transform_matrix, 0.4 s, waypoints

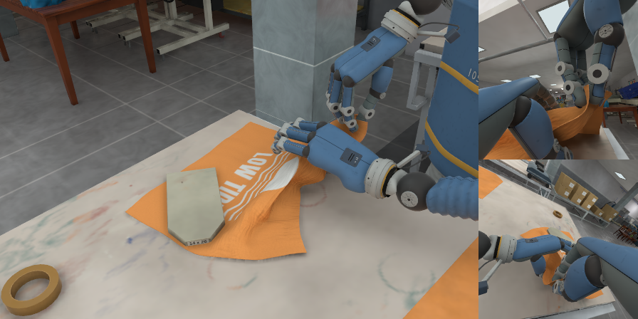R 554 135 156, 0 0 -100, 100 4 0, 0, tips 28 72 196, 37 93 200, 7 88 198, -22 84 193. L 683 112 78, 26 -79 -55, -67 27 -70, 100, tips 26 -12 198, 37 -138 200, 7 -138 199, -22 -138 194. Camera 1019 1027 737, -14 -81 -58, -98 21 -6
right matrix: -0.039 0.999 0.003 0.554 0.999 0.040 -0.002 0.135 -0.002 0.003 -1.000 0.156; gripper: 0.000; thumb: 0.028 0.072 0.196; index: 0.037 0.093 0.200; middle: 0.007 0.088 0.198; ring: -0.022 0.084 0.193
left matrix: -0.700 -0.666 0.258 0.683 -0.546 0.267 -0.794 0.112 0.460 -0.697 -0.551 0.078; gripper: 0.100; thumb: 0.026 -0.012 0.198; index: 0.037 -0.138 0.200; middle: 0.007 -0.138 0.199; ring: -0.022 -0.138 0.194

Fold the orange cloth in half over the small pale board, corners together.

right matrix: -0.058 0.998 0.020 0.549 0.998 0.058 0.002 0.132 0.000 0.020 -1.000 0.145; thumb: 0.030 0.096 0.187; index: 0.036 0.075 0.194; middle: 0.007 0.083 0.196; ring: -0.022 0.083 0.193
left matrix: -0.698 -0.580 0.420 0.709 -0.640 0.244 -0.728 0.132 0.320 -0.777 -0.541 0.091; gripper: 0.101; index: 0.037 -0.138 0.199
